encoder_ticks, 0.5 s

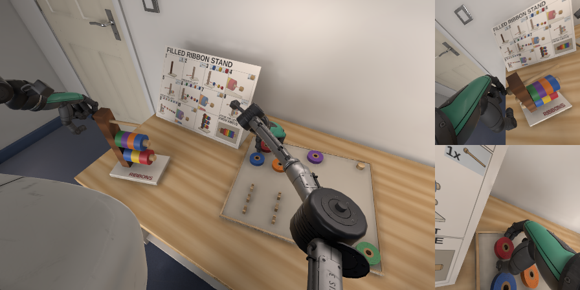R joints 91 19 -78 53 38 -82 82, 739 -200 25, 1 0 -100, 70 -72 1, 57, tips 15 11 125, 24 83 125, 6 83 125, -10 40 66, -21 39 59. L joints 104 79 -72 107 86 -69 31, 560 320 208, 0 -18 -98, -100 4 -1, 19, tips 17 -24 106, 17 -71 108, 6 -44 74, -10 -40 66, -22 -39 59. Torso joints 148. Base. Camera 178 -152 601, 67 17 -72, 20 -98 -4
3088,2264,1165,2650,2480,1119,2982,57,15,11,125,24,83,125,6,83,125,-10,40,66,-21,39,59,3226,2942,1233,3269,3023,1263,2399,19,17,-24,106,17,-71,108,6,-44,74,-10,-40,66,-22,-39,59,148,0,0,2048

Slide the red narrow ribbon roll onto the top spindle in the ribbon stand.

3088,2264,1165,2650,2480,1119,2982,32,15,23,124,23,74,125,6,74,125,-10,40,64,-21,39,57,3225,2942,1233,3269,3023,1263,2398,19,17,-24,106,17,-71,108,6,-44,74,-10,-40,66,-21,-38,59,148,0,0,2048
